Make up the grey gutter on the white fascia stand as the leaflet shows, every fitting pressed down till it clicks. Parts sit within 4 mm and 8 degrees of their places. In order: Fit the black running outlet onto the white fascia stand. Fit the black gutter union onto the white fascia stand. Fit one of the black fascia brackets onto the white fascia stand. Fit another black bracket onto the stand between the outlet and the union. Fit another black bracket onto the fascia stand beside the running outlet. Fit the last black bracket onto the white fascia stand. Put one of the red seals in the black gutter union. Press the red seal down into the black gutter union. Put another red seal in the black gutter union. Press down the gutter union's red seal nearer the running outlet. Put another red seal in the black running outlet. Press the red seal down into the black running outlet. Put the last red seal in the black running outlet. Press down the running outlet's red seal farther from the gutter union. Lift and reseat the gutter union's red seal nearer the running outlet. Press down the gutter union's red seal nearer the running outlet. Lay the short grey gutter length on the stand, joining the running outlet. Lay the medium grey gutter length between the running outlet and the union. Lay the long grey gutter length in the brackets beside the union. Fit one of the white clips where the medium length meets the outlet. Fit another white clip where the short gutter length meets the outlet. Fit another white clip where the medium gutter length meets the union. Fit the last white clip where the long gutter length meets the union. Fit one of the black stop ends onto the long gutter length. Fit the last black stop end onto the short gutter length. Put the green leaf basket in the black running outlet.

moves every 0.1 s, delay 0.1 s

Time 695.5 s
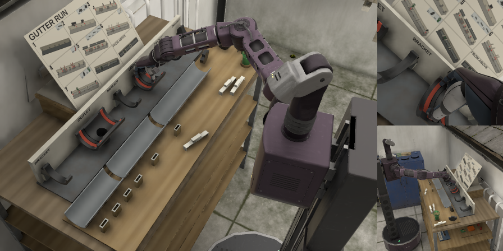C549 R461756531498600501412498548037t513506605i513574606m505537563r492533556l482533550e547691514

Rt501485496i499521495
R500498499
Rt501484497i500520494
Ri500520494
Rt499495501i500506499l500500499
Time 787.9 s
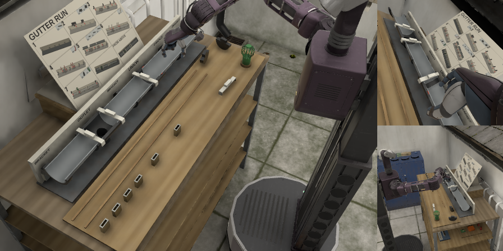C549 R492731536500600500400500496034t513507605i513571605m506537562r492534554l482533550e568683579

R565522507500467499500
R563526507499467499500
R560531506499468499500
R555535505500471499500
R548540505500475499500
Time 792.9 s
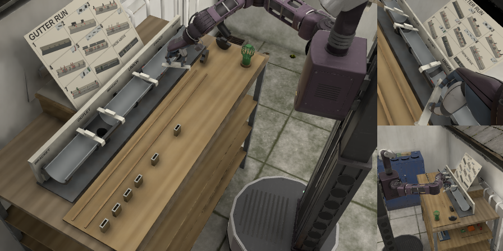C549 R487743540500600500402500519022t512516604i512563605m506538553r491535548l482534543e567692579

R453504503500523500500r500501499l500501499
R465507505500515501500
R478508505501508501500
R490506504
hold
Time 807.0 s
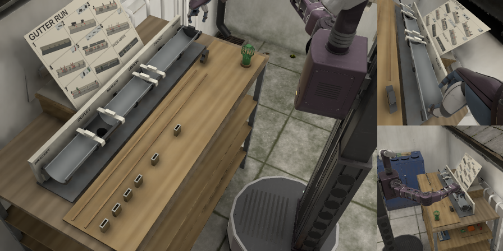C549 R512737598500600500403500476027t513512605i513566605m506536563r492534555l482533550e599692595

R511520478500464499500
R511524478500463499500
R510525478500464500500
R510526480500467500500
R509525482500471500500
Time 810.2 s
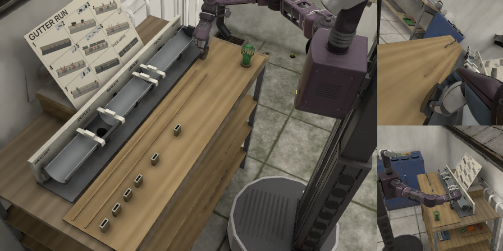C549 R518757581501600500458500409016t513519604i512558605m506536557r492534551l483533546e588704591

R479472469500534500500m500500497r499500498l500500498e508483504
R478477467500536501500e502482502
R476481466500537501500e495482499
R476484466500538500500m500501499r500501498l500501499
R476485465500538500500
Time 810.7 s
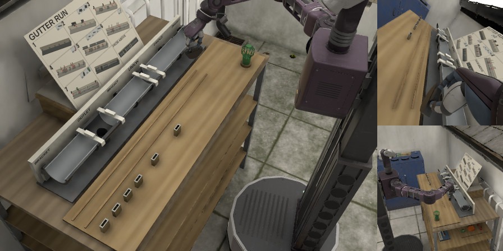C549 R505744563501600501409501458016t512519604i513558605m506537554r491534549l482533544e588693591

R476486466500538501500
R476487467500538501500
R476488468500537501500e462487477
R477489469500536501500e459487471
R480491472500532501500e461487468
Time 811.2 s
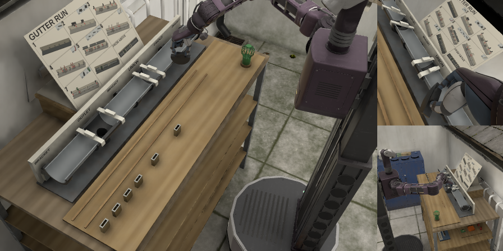C549 R493738547501600500402501518016t512519604i513558605m506537553r492535548l482534544e574687584

R485493478500524501500e471484472
R490495485500517501500e481482478
R496497493500509500500
hold
R501499499
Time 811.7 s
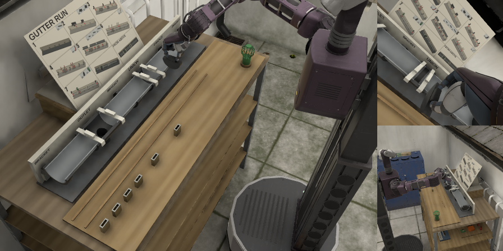C549 R487736539500600500413500549016t512519604i513558605m506537553r492535547l482534544e560680571

hold
hold
B501504500
B503512500
B504521500
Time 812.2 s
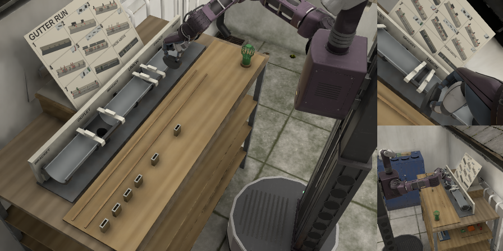C549 R487735539500600500413500549016t512519604i513558605m506537553r492535547l482534544e559680570

B506528500
B508536500
Rt502517496m500501499r500501499l500501499 B509543500
B510549500
B512554501
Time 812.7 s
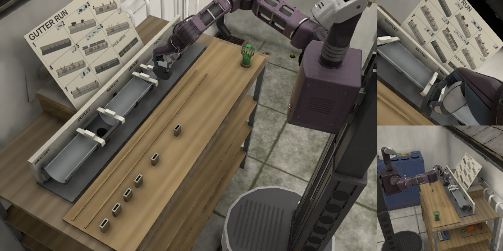C549 R476736519500600500413500549017t513519604i513558605m506538553r492535547l482534543e548680550

B513560501
B513563500
B514566500
B514567500
B515568500
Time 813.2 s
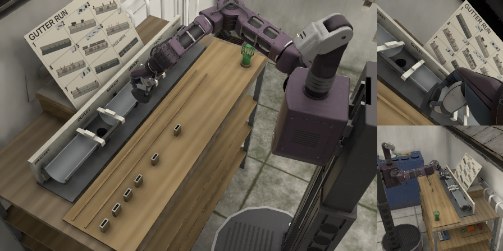C549 R460735491500600500413500549017t513519604i513558605m506538552r492536547l482535543e534680526

B515568500
B514567501
B513564501
R501499498 B513560500
B512556500
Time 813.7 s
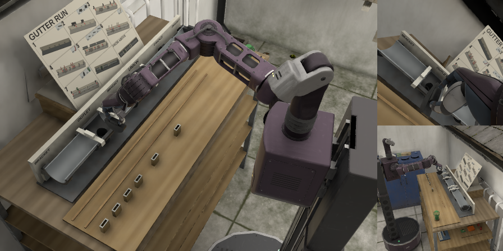C549 R441736458500600500413500549017t513519604i513558605m506538552r492536547l482535543e516680493

B511551500
B510545500
B508538500
B507531500
B505523500
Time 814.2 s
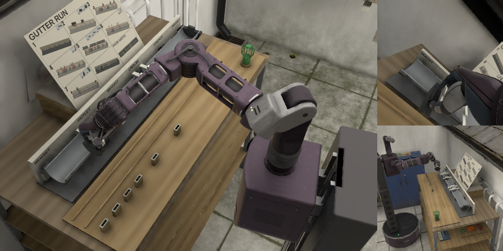C549 R429736435501600501413500549017t513519604i513558605m506538552r492536547l482535543e503680469

B503515500
B501507500
hold
hold
hold
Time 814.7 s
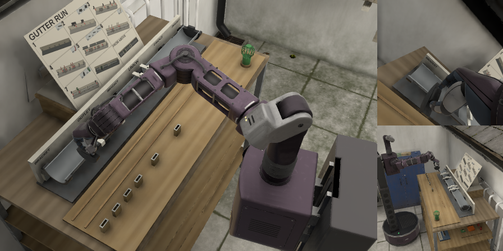C549 R426736431500600500413500549017t513519604i513558605m506538552r492536547l482535543e499680463

hold
hold
hold
hold
R489500496e493497491
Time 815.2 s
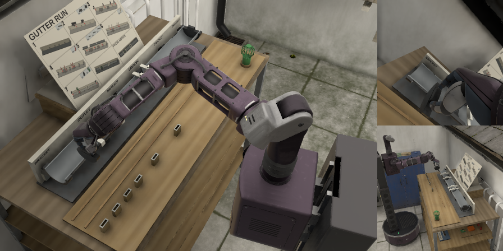C549 R426736431500600500413500549017t513519604i513558605m506538552r492536547l482535543e499680463

R476501492e484495480
R465503488e478501472
R459506487e475509467
R459512488e475518465
R463516489e478524466
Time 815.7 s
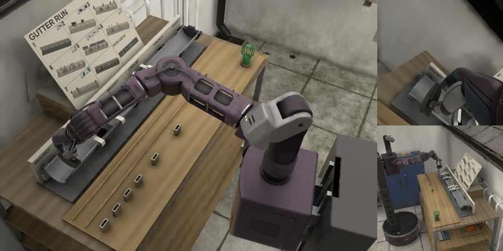C549 R410738427501600500413501549017t513519604i513558605m506538552r492536547l482535543e490681451

R474518492
R487517495
R496511498
hold
hold
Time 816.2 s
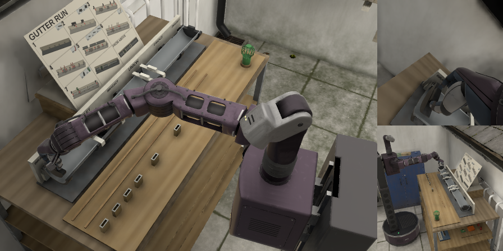C549 R400746424501600500413500549017t513519604i513558605m506538552r492536547l482535543e483690440

hold
R502501500500500501500
R502503500
R502505500
R501508499
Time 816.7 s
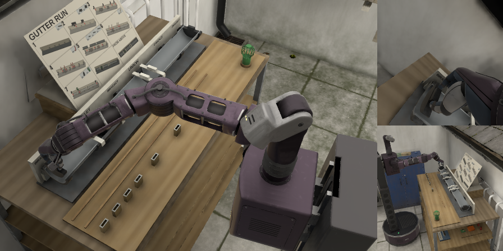C549 R401746424500600500413500549017t513519604i513558605m506538552r492536547l482535543e483690440

R501511499
R501514499
R500515499
R501517499500500499500
R500520499500500498500
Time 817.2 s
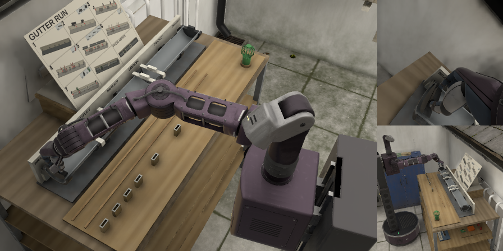C549 R401749424498600500413499549016t513519604i513558605m506538552r492536547l482535543e483692440

R500523500499500497500
R500518499
R501515499
hold
R500514499
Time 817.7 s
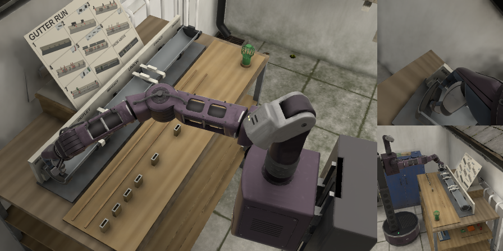C549 R401753425499600499413500549016t513519604i513558605m506538552r492536547l482535543e483695440

R500510499
R500504499501500499500
R500500499
R501497499
R501497499
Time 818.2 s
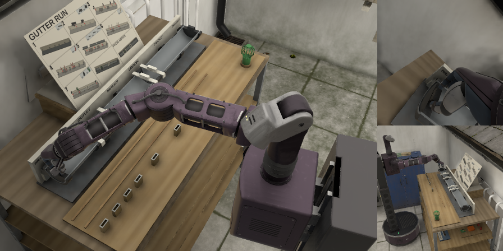C549 R401752425500600500413500549017t513519604i513558605m506538552r492536547l482535543e483695440

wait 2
R501499498t501514497i502487497
R501500498t500505499i500495499
Rt500499500i500501500
R501497499t500496500i500503500
R501487499t500495500i500504500
R503477501t500494500i500507500m500499504r500500503l500500502e502484504
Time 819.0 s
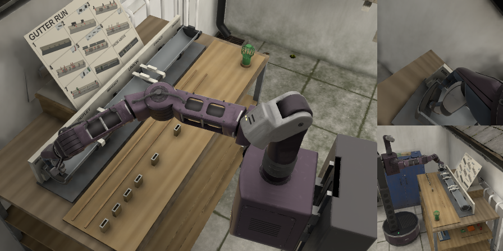C549 R401752425500600500413500549020t513517604i513560605m506538552r492536547l482535543e483694440

R512476509t500496500i500505500m500499505r500499503l500499503
R523480518t500498500m500500505r500498506l501498505
R533485527m499500505r500500504l500499503
R538488532m499500504r500500502
R540491534m500499504r500500502l500500501e535487542
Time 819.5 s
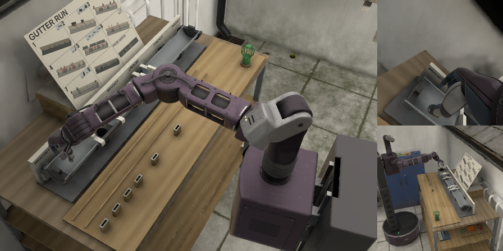C549 R409742432500600500413500549028t512512604i513566605m506538558r492534552l482533547e490686452

R541494534
R542495534l501500501
R542496535r500500502l500500501
R542497535l500500501
R541497534l500500501e545500527
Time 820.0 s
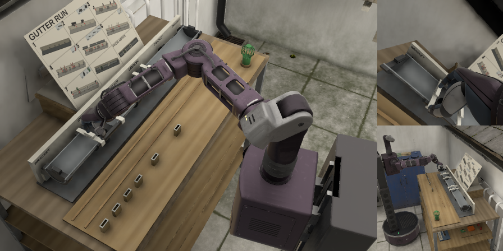C549 R433738453500600500413500549027t512511604i513566605m506537562r492534555l482533549e515682476

R541498534e546501523
R541498534l501500501e548503520
R542498534
R541498533
R541499534
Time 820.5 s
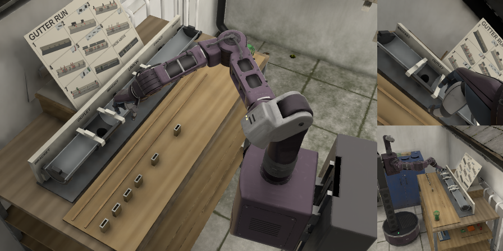C549 R455737471500600500413500549027t512511604i513566605m506537562r492534556l483533550e541685486

R540500534
R541500534
R541499535
R540500534
R540501534
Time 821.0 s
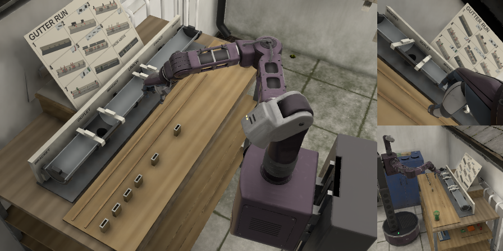C549 R477737491500600500413500549027t512511604i513566605m506537562r492534556l483533550e568693487

R540501534
R540500534
R540501534e531517488
R540502534
R539502534
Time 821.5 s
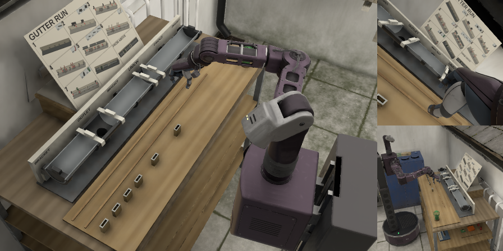C549 R497738508500600500413500549027t512511604i513566605m506537562r492534556l483533550e583700483

R539502534
R540502535e515510491
R540502534e512509492
R539503534e507506495
R539503534e504503497
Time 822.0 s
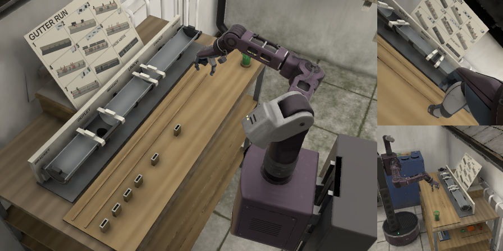C549 R521739528500600499413500549027t512511604i513566605m506537562r492534556l483533550e593706477

R540504534e501501499
R540505534e496501502
R538506534
R535507531
R528507524
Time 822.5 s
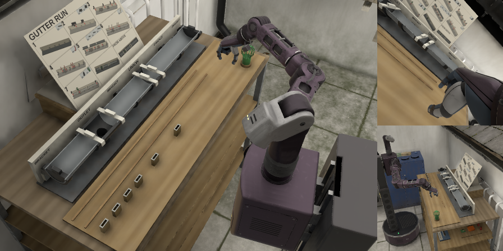C549 R541742545499600499413500549027t512511604i513566605m506537562r492534556l483533550e592707478

R519507516
R509504508
hold
hold
hold
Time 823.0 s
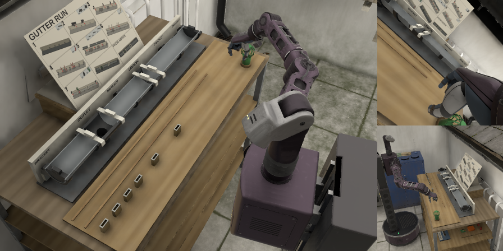C549 R550745553500600500413500549027t512511604i513566605m506537562r492534556l483533550e588705480

hold
hold
R498500499
R498501499
R498500499
hold
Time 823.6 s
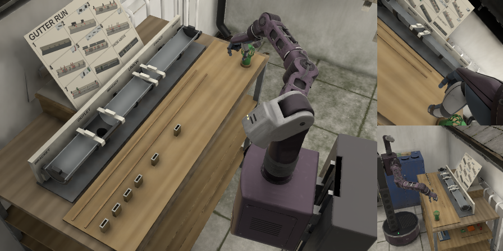C549 R549745553500600500413500549027t512511604i513566605m506537562r492534556l483533550e588705480

hold
Ri500501500
Rt500498501i501504501m499500504
Rt500491501i502511501m499504519
Rt500484500i504518500m499524537
Rt500482498i505517498m500544536
Rt500486498i505512498m499547523
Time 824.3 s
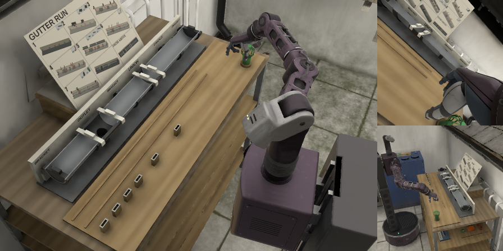C549 R549745553500600500413500549052t512500605i515582606m503548592r492534556l483533550e588705480

Rm502532506
Ri502503499m501515500
hold
B500499500
B498493500
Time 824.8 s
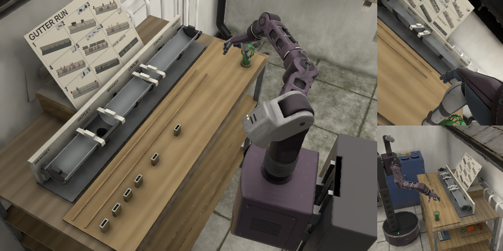C549 R549745553500600500413500549081t512489603i520589604m505589605r492534556l483533550e588705480

B496481500
B494468500
B492460499
B491457499
B491459499
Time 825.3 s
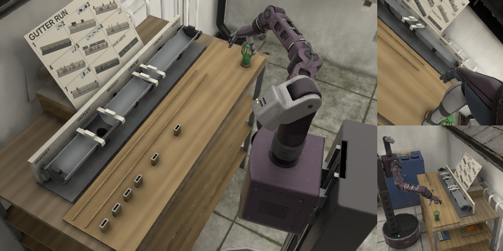C549 R558746569500600500413500549081t512489603i520589604m505590605r492534556l483533550e596705496

B493466499
B495477500
B498490500
hold
hold
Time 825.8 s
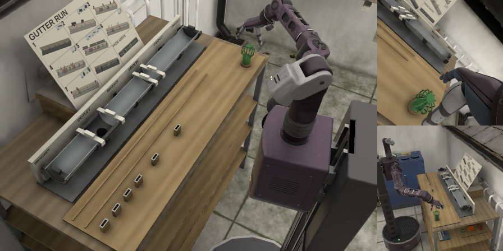C549 R564745579500600500413500549081t512489603i520589604m505590605r492534556l483533550e602705505

hold
hold
hold
hold
hold
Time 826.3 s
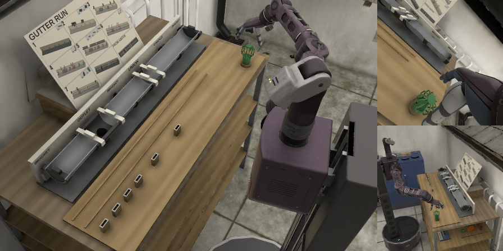C549 R564745578500600500413500549081t512489603i520589604m505590605r492534556l483533550e602705505

hold
hold
R501504500t500504501i500495501m500495500
R502508500i500493501
R501506500t500507501i500494501m500495500
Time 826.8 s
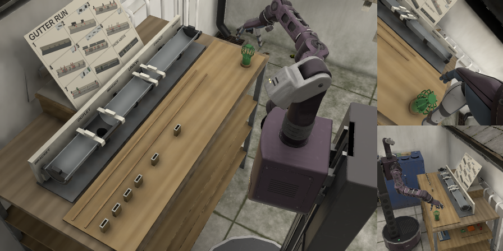C549 R564747578500600500413500549080t513492604i520584605m505586605r492534556l483533550e601705505

Rt500504501i500499500m500499500
R499499498t500508501i500498500m500497500r500500499l500500499
Rt500501500i500501500m500499500r500499500l499500500
R499501498t500506501i500497501m500496501r500500499
R499509498t500498499i500500499m500499500r500500501l500500501
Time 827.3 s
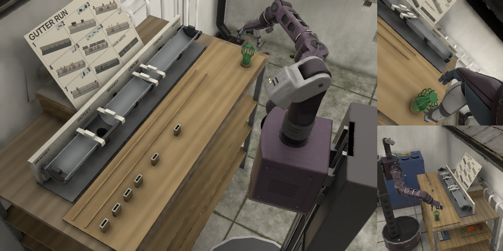C549 R564748579500600500413500549071t513499605i520582605m505583605r492534555l482533550e601705505

R499517498i500499500
R499520498
R499518498t500498500
R500510498
Rr500500499
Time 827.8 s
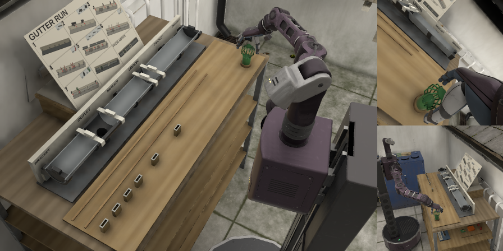C549 R564757578500600500413500549072t512497604i520581606m505582605r492534556l482533550e601707505

hold
R499499499
hold
hold
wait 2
R499499497
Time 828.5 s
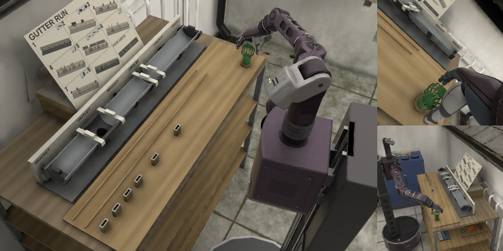C549 R564757579500600500413500549072t513497605i520581606m505582605r492534555l482533550e601707505

hold
hold
hold
Rt500511500i500489500m500488500
hold
R499500498t500510500i500490500m500488500
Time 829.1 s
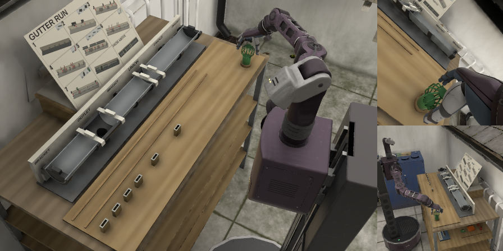C549 R564757578500600500413500549068t513499605i520579606m505580605r492534555l482533550e601707505

Rt500510500i500490500m500490500
Rt500504500i500496500m500495500
Rt500500499i500501500m501500500
Rt500507499i500500499m500498499l500500499
Rt501513499i499496499m500495499r500500497l500500498
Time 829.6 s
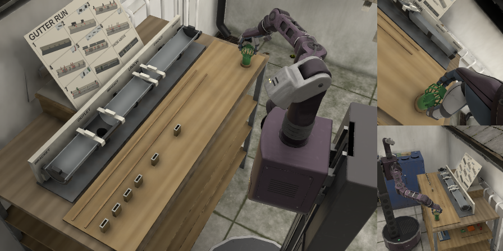C549 R564757578500600500413500549050t513506605i520568606m505569606r492534555l482533550e601707505

Rt501515499i499493499m500492498l501500498
Rl501500498
Rt501516498i499491499m500490498r500500498l501500498
R500497498r500500498
R500490498r500500498l500500498
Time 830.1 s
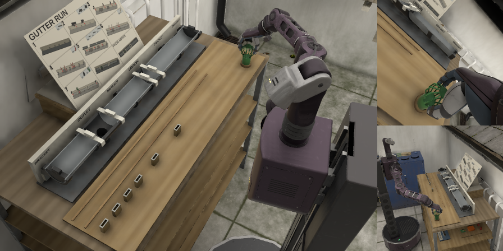C549 R564757578500600500413500549047t513509604i520568605m505569605r492534552l483533548e601707505

R499482498
R499477498r500500498l500500498
R498473498
R495465496
R490458491r499501498l500501499
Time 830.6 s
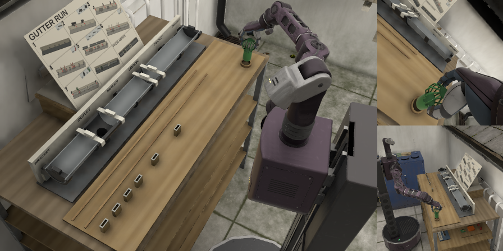C549 R564746578500600500413500549047t513508604i520568605m505568605r492534549l482533545e602704504

R481457484
R473459479e505488498
R467464474e506482499
R464469471t500516498r500501499l500501499e505481499
R462475469
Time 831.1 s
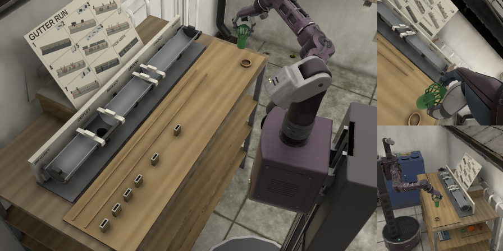C549 R553726570500600500413500549047t513508604i520568605m505568605r491534548l482534544e605699504

R459478468
R458481468
R458483468
R458486467
R458488466
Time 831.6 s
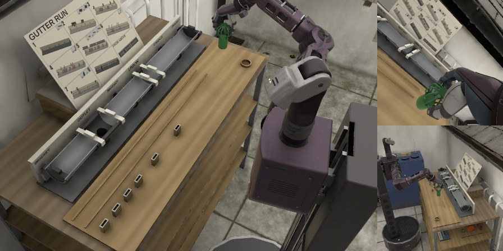C549 R532715553500600500413500549047t512508604i520568605m505568605r492535547l482535543e602694505

R457489466
R457491466
R457493466
R459495467
R465496472
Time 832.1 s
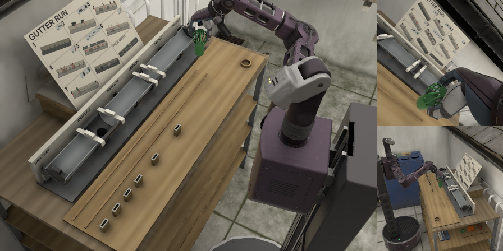C549 R509710536501600500413500549047t512508604i520568605m505568605r492535547l482535543e589692510

R472497477
R476498480
R473498478500501501500
R465499472
R459500467e466481499
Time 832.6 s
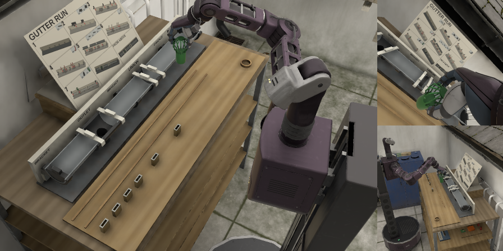C549 R493708523500600500413500550047t512508604i520568605m505568605r492535547l482535543e575691512

R457502465e464477497
R458502465e462476494
R458505465e461476491
R458506466e460475487
R458507466e459478484
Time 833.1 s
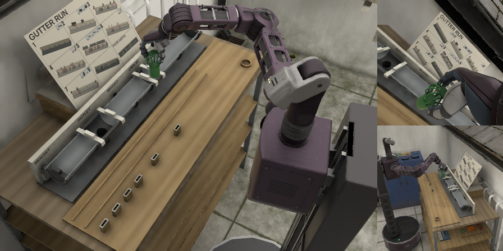C549 R470710505500600500413500550047t512508604i520568605m505568605r492535547l482535543e555679510

R459509466e457485482
R459512466
R460515467
R461518468
R462522469
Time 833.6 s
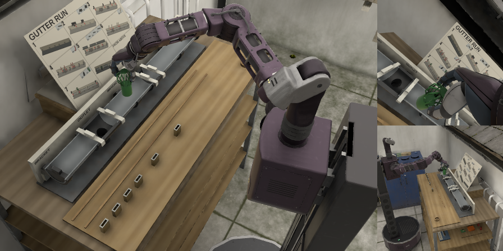C549 R448716488500600500413500550047t512508604i520568605m505568605r492535547l482535543e532673500

R464527470
R468532473
R474536478
R482537484
R491532491t501516498i500493499r500501500
